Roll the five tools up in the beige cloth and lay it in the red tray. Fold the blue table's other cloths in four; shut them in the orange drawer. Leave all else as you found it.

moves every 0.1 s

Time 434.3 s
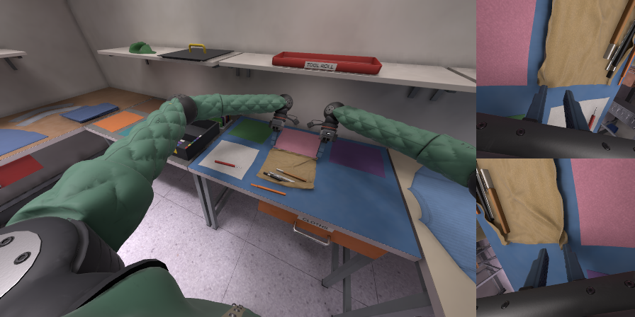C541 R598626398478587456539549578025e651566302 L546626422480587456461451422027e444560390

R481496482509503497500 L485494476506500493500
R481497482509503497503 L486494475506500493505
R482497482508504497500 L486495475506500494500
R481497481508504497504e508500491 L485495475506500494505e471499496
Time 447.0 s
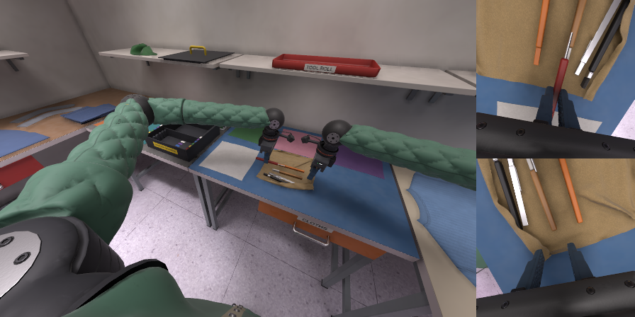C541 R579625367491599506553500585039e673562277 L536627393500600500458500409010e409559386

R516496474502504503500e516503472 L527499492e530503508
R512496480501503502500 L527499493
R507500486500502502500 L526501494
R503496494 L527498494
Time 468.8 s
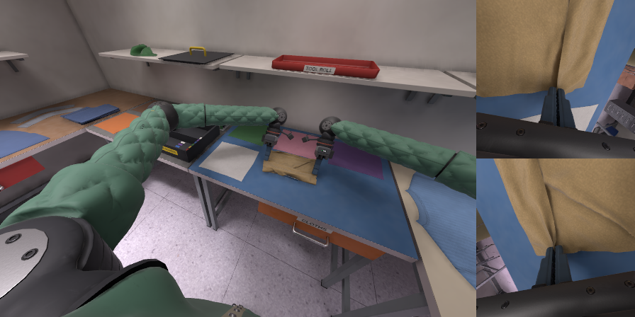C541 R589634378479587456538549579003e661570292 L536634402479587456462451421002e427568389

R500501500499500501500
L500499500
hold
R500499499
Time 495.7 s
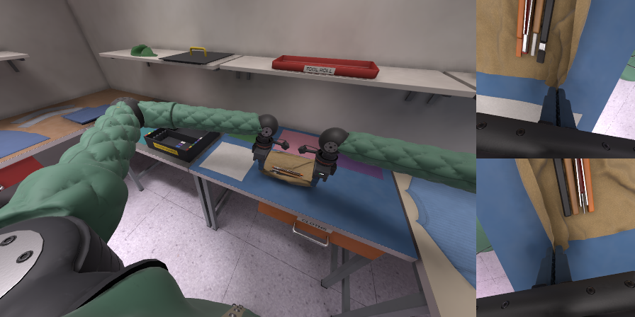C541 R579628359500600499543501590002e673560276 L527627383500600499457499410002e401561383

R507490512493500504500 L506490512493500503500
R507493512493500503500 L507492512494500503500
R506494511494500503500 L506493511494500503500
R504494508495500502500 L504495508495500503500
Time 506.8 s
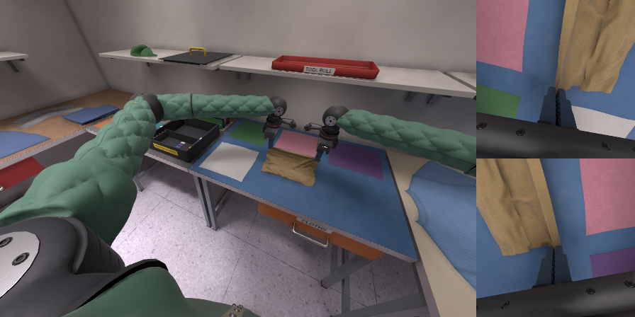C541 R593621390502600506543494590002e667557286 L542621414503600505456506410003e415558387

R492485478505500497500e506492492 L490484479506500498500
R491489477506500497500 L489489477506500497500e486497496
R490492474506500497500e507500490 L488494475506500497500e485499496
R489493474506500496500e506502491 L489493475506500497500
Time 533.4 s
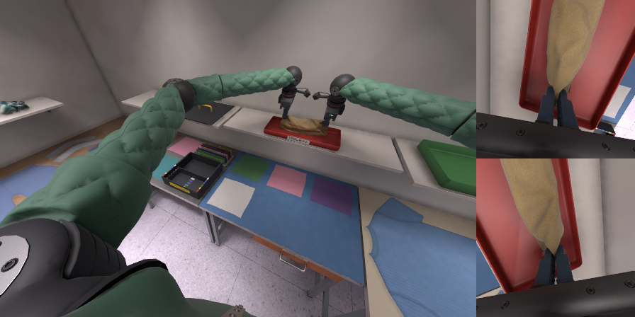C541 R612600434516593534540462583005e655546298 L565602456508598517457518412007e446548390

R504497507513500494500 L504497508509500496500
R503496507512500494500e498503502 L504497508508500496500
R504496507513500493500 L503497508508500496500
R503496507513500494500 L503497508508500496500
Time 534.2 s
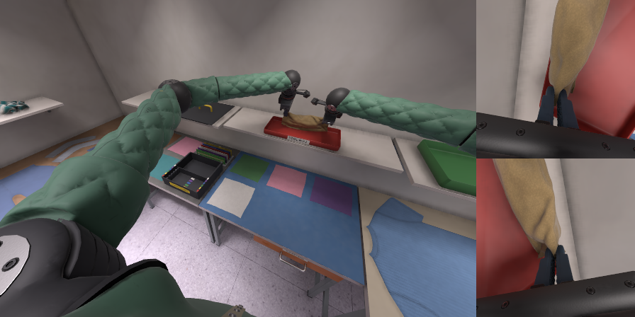C541 R615599441529573562532431565005e659547294 L569601463518591537460541418007e442549390

L501498501502500499500
R500498499
L499497498
hold
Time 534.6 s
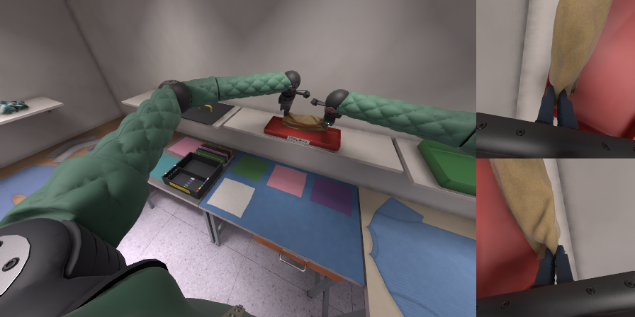C541 R616598441530571564531429564005e659548293 L569601464518590539460543419007e442549390

hold
hold
hold
hold
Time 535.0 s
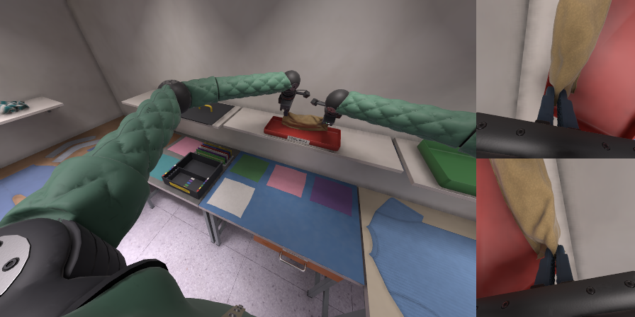C541 R616598441530571564531429564005e659548294 L569601464518590538461543419007e442549390

hold
hold
hold
hold
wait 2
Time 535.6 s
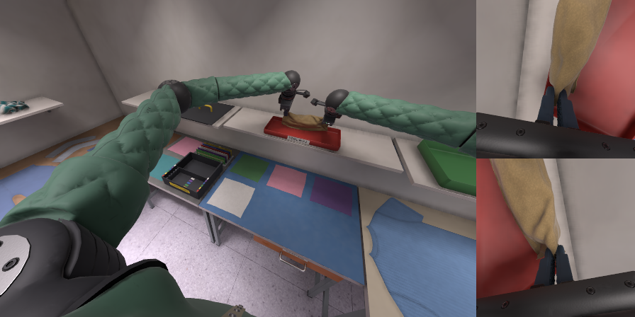C541 R616598441530571564531429564005e659548294 L569601464518590538461543419007e442549390

hold
hold
hold
hold
R499501498 L499500497e511502500
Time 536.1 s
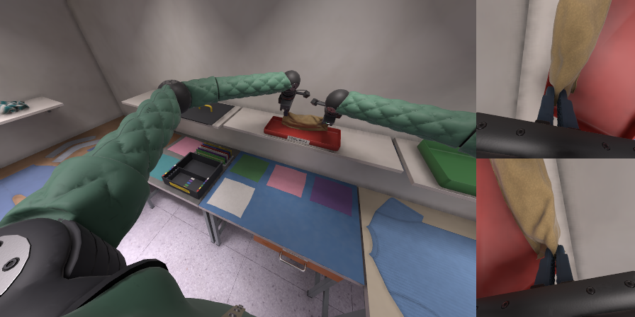C541 R616598441530571564531429564005e659548293 L569601464518590538461543419007e442549390

R499504497 L499502496e510505500
R498506495 L498504495e508509500
R498507494 L497506493e507508500
R497507493 L496505491
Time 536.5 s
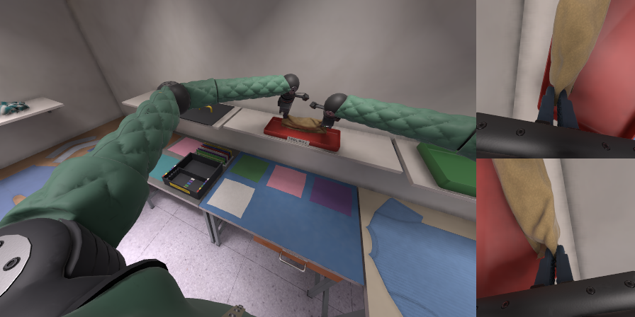C541 R615602440530571564531429564005e659549293 L568604462518590538461543419007e440550390

R496506492 L496502490
R496503490 L496502490
R496504489 L496503489
R496503489 L496503489
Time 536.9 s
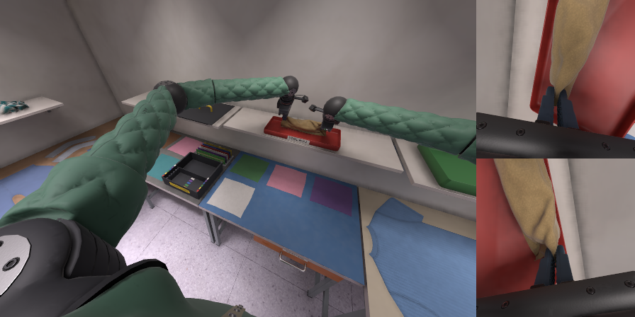C541 R614604437530571564531429564005e661550291 L567605458518590539461543419007e437550390

R495503489 L496501490
R495503489 L496502490
R495502489e497505504 L496502490
R495502489e499503504 L496502489
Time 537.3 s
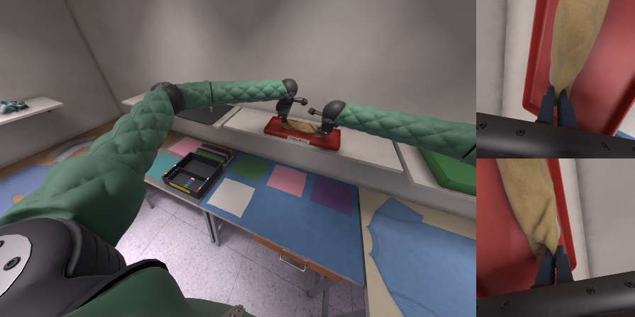C541 R612606432530571564531429564005e662551290 L565607455518590539461543419007e435551389

R495501489 L495501490
R495502489 L496501490
R497501490 L497500491
R498501493 L497500493
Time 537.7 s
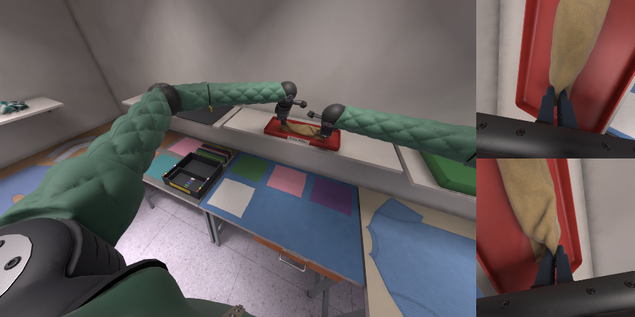C541 R610608429530571564531429564005e664552288 L563608451518590539461543419007e432552389

R498500495 L498500495
hold
R499499498
hold
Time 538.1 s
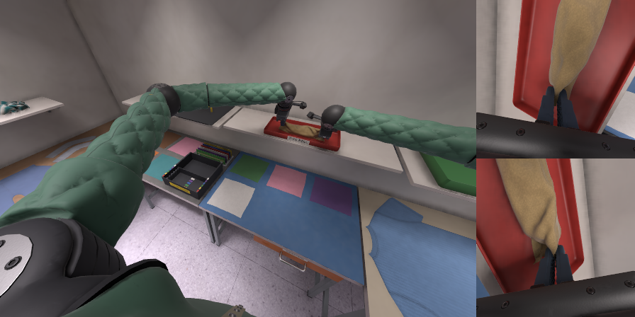C541 R609608428530571564531429564005e664552288 L563609450518590538461543419007e431552389

hold
hold
R500499499497500501500 L500499498498500501500
R501500499493500503500 L500500499496500502500
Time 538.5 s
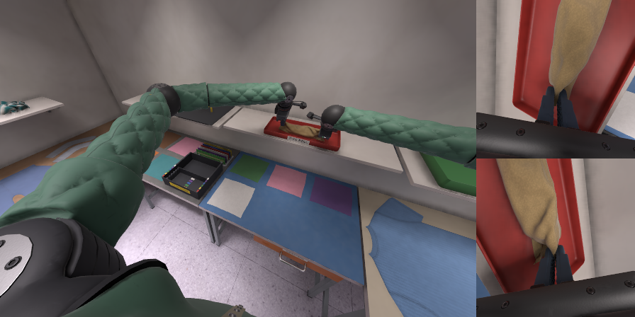C541 R609608428530572563531430565005e664552288 L563609450518591538460542418007e432552389

R501501500490500505500 L500502500493500503500
R501503500487500507500 L500503500492500504500
R500503500486500507500 L500503500491500504500
R500502499486500507500 L500503500491500504500
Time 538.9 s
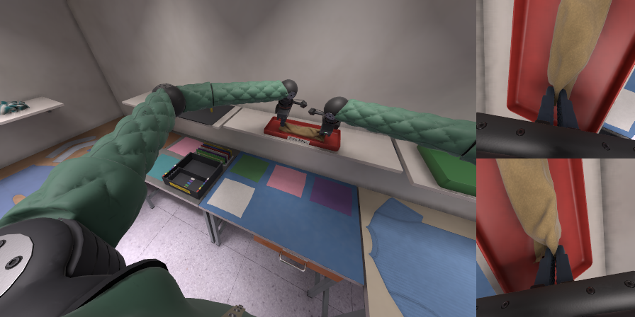C541 R610610428523584549537446576005e661551291 L563610451513595527459530414007e437552390

R500502499486500507500e484502519 L499503500492500504500e519507500
R501502499485500507500 L499503499492500504500
R501503499485500507500 L500504500492500504500
R500505499485500507500 L500504500493500504500
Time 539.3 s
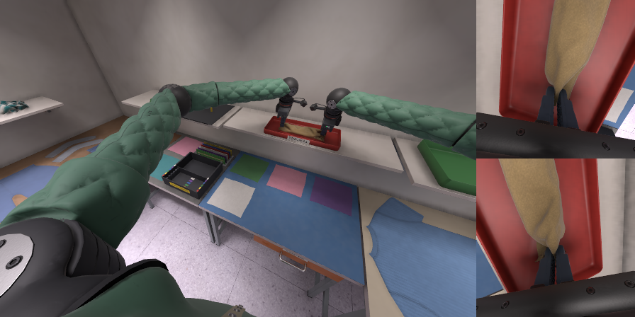C541 R610611428514594530541467585005e657550296 L563612451508599515457517411007e442553390

R501507499486500507500 L499505500493500504500
R501507500486500507500 L500504500493500504500
R502505500487500506500 L500503500494500503500
R500503499489500505500 L499502500495500503500e525505499
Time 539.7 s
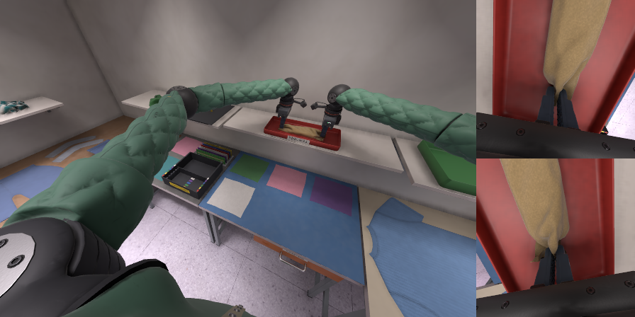C541 R611615429504599510543490590005e651553302 L563615452503600505456506410007e447554390

R500502498492500504500 L499502499496500502500
R500501498494500503500 L500500498497500502500
L499500498
hold
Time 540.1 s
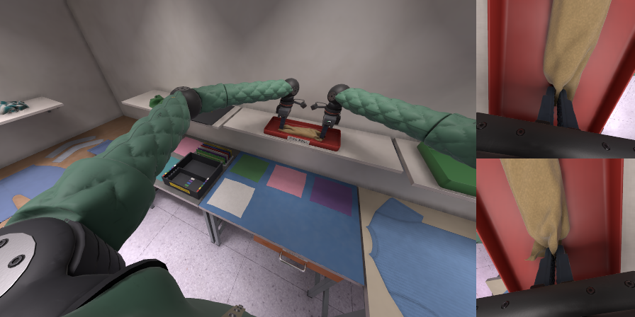C541 R611616429500600501543500590005e648554305 L563616452500600500456500410007e450555390

hold
hold
hold
hold
R500500499 L500499499
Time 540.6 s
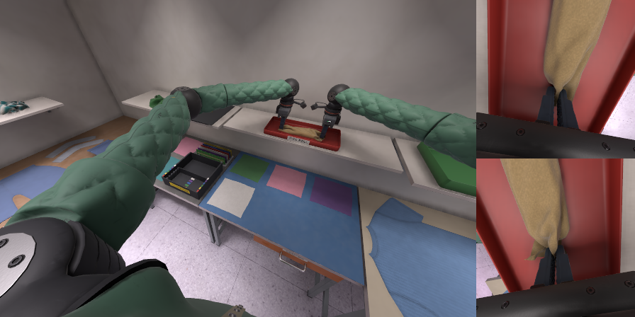C541 R611616429500600501543499590005e648554305 L563616452500600501456500410007e450555390

hold
L500499499
hold
hold
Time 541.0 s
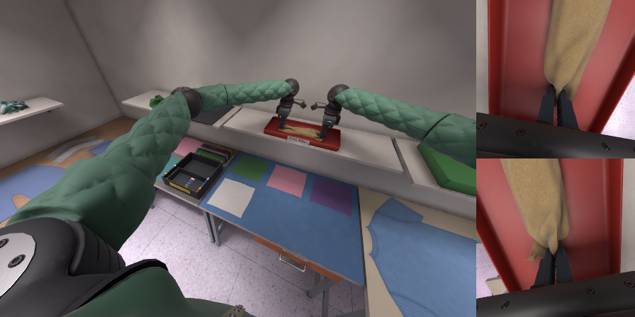C541 R611616429500600501543499590005e648555305 L563616452500600501456500410007e451555390

hold
hold
R500499499500500500510 L499499499500500500507
R500499499500500500509
hold
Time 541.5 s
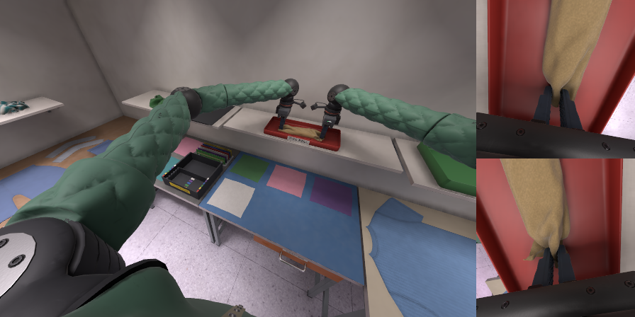C541 R611617429500600501543500590014e647555305 L563617452500600500456500410014e451555390

hold
R500498498500500500510 L500498498500500500510
L500497498
R500497498500500500518 L500496498500500500508
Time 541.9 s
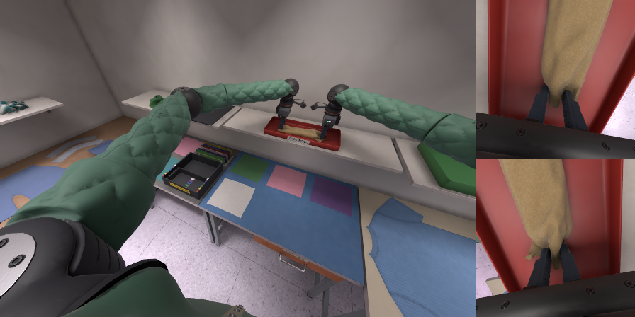C541 R611616429500600500543500590029e648555305 L563616452500600500456500410032e450555390

R500496498 L500495498
R500492498 L500493498
R499488498 L500488498
R499482498500500500504e490496509 L499482497500500500504
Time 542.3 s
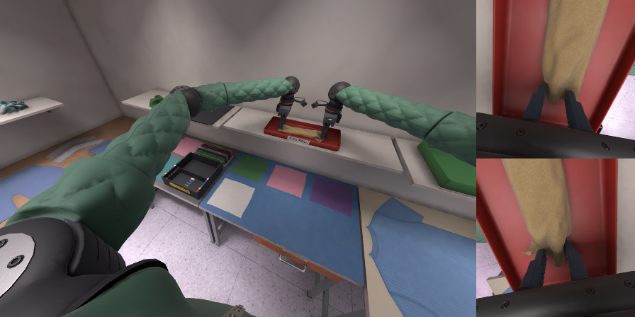C541 R611613429500600500543500590036e648553305 L563613452500600500456500410036e450554389

R499477496e490492509 L498477496
R497475493e490498509 L497476493e509493500
R495478488e496495503 L495479487
R493482483 L493480484
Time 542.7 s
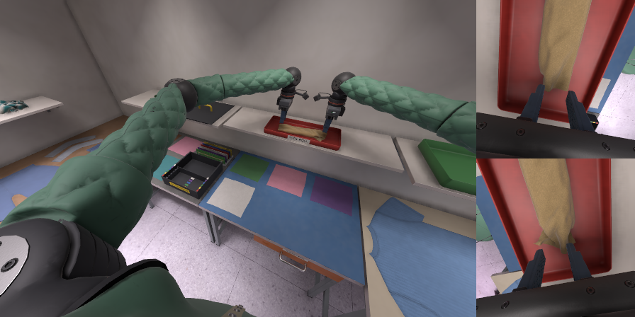C541 R610603425500600500543500590036e649547303 L561603449500600500456500410036e448548389

R492482481 L493482481
R492484481 L492483481
R493485483 L492486483500500500500
R494488486 L494488485
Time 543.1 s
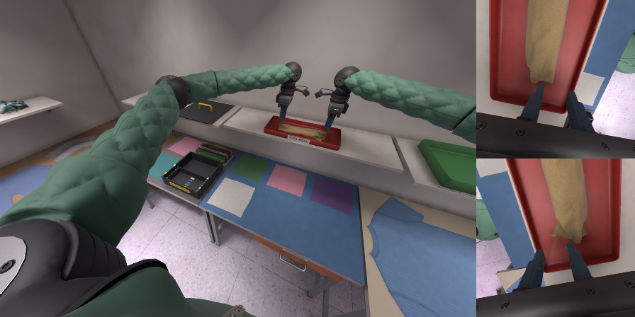C541 R606597419500600501543499590036e654544299 L558597442500600501456501410036e441546390

R495491489 L496491489
R498494492 L498494493
L499497496
hold
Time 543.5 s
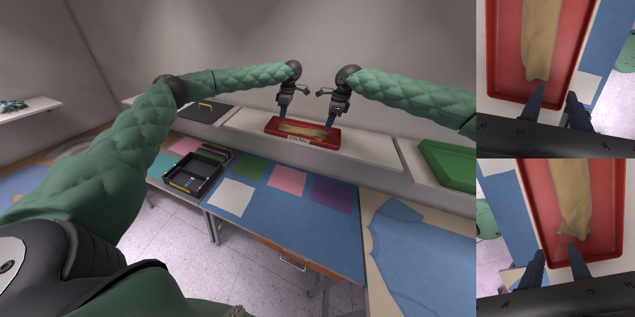C541 R606595416500600500543500590036e655543298 L557595440500600500456500410036e439545390

hold
R499498499
hold
hold
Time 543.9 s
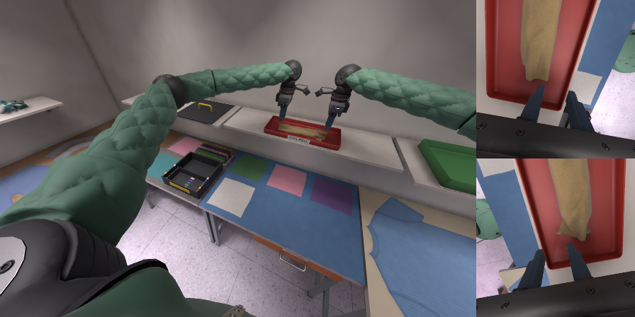C541 R606595416500600500543500590036e655543298 L557595440500600500456500410036e439545389

R499497498 L500497498
hold
R499498498
hold
hold
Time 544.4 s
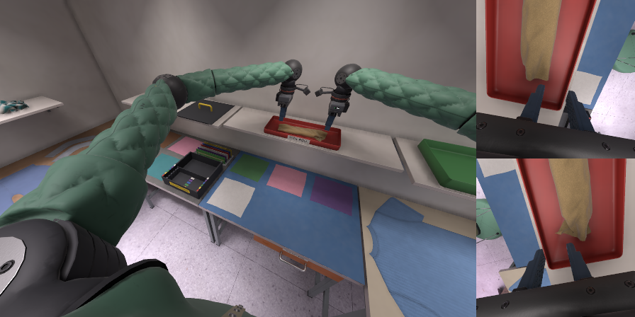C541 R605595416500600500543500590036e655543298 L557595440500600500456500410036e439545389

R490498493 L491498492e500500500
R479498487500500500497 L482498485500500500497
R467498480 L471497479
R460499476 L465499475
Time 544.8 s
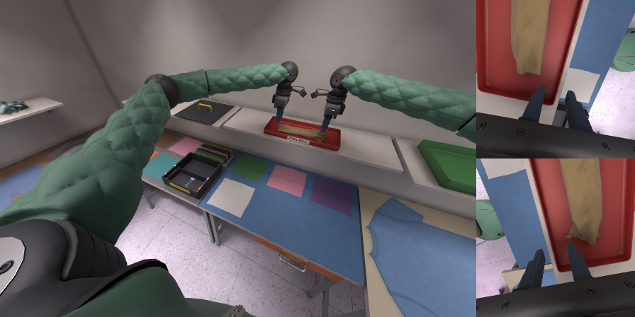C541 R598596412500600500543500590036e655544297 L550596435500600501456501410033e430545389

R455498475e491503510 L461498474
R455499477e489502512 L462499475500500500497
R456500481500501501497e487504514 L462500478
R457503485500501501495e483506518 L462502482499500500500
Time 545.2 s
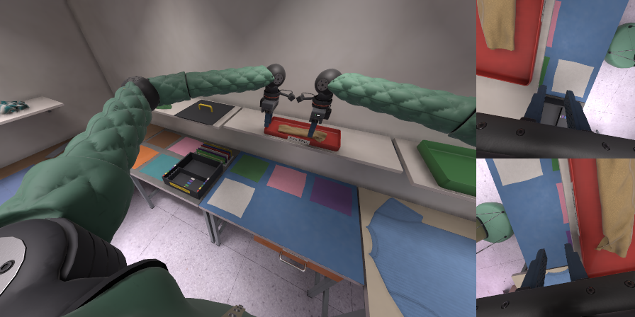C541 R580596403500600501544499590030e654543299 L535596425500600501456501410030e414546386

R455504490e480507520 L459504487
R453505494e475506524 L458505491499500500497
R452506497 L456506494e468506489
R451506498 L457506495e469503488
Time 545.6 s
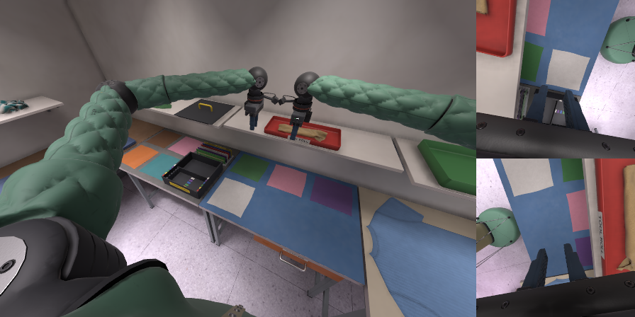C541 R560599401500600501544500590028e646543307 L517599421501600500456501410027e396547380

R452506498 L457505496
R453507498500500500497 L457507496
R453505499 L457506497
R452507499 L457506497500500501496
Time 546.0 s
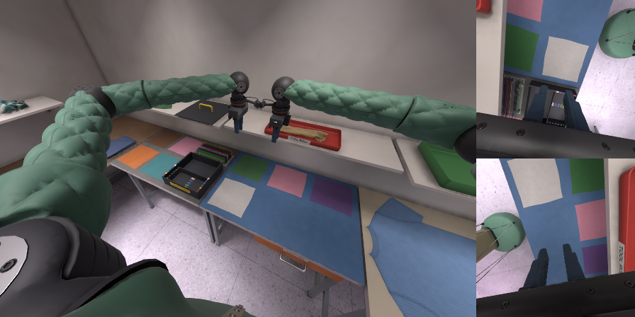C541 R540602401500600500544500590025e635545316 L499602421501600500456501410027e381549373

R452507499 L456506496
R454506499e463506523 L457507496e473504481
R457505498 L460506496
R461504498500500500497 L465504497
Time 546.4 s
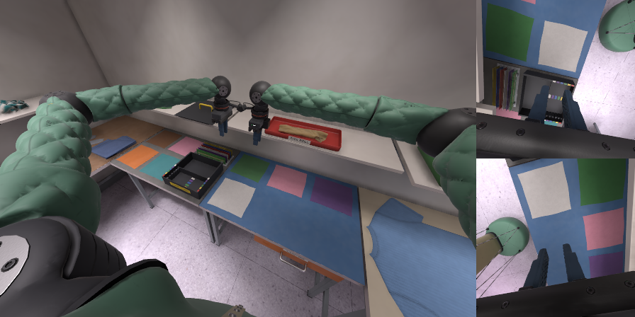C541 R520606401500600500544500590025e622547324 L481606420500600500456500410023e367551363

R471503499 L474503497
R480502499 L483502497
R492501499 L492500498
R498499498
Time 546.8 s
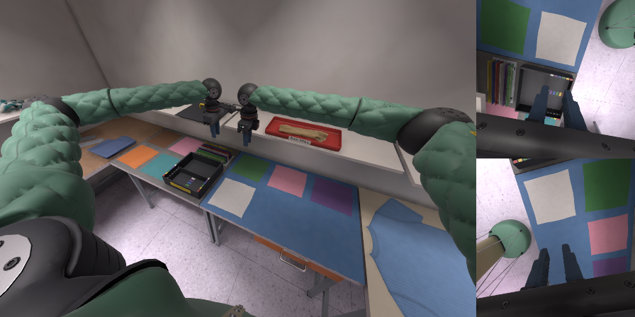C541 R511607401500600500544500590022e616548328 L473607419500600500456500410023e362552359

hold
hold
hold
hold
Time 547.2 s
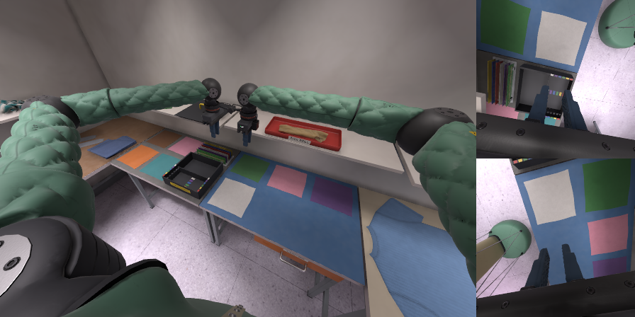C541 R511607401500600500544500590022e615548328 L473607419500600500456500410023e361552359

hold
R501499498
R503499498 L502498499
hold
